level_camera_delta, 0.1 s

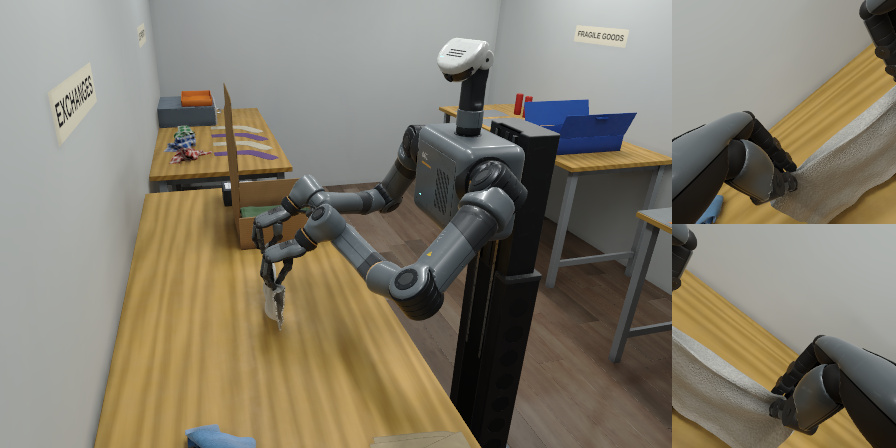R -206 696 1364, -20 98 -7, -95 -21 -25, 1, tips 17 31 123, 24 49 124, 6 47 124, -13 48 121. L -157 698 1181, -19 98 -4, 96 19 19, 0, tips 16 -34 124, 24 -50 125, 6 -50 125, -13 -48 121. Base. Camera 860, 1 41 91, 100 -1 0

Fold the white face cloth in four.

R470500522499500505499t504534485i498480489m500490494r500500500 L471499521499501505500t506463483i498523489m500511494r500500500 B500500500
